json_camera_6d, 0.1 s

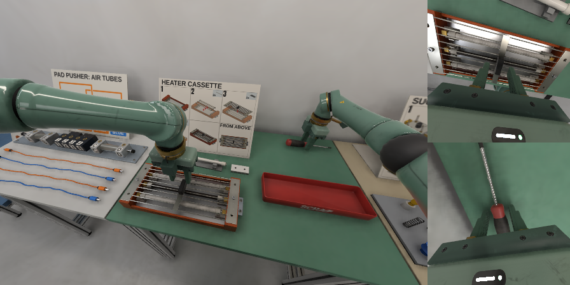R 427 5 664, 0 74 68, -13 67 -73, 43. L -102 108 436, 0 73 68, 98 13 -14, 40. Base. Head -8 43. Camera 474, 0 -73 -68
{"right": {"position": [0.427, 0.005, 0.664], "rotation": [0.991, 0.094, -0.097, -0.135, 0.671, -0.729], "gripper": 0.043}, "left": {"position": [-0.102, 0.108, 0.436], "rotation": [0.191, -0.668, 0.719, 0.982, 0.131, -0.140], "gripper": 0.040}, "base": [0.000, 0.000, 0.000], "head": [-0.132, 0.746]}

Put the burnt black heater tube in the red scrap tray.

{"right": {"position": [0.427, -0.015, 0.645], "rotation": [0.991, 0.091, -0.094, -0.131, 0.672, -0.729], "gripper": 0.043}, "left": {"position": [-0.098, 0.119, 0.443], "rotation": [0.200, -0.666, 0.719, 0.980, 0.136, -0.146], "gripper": 0.040}, "base": [0.000, 0.000, 0.000], "head": [-0.129, 0.746]}
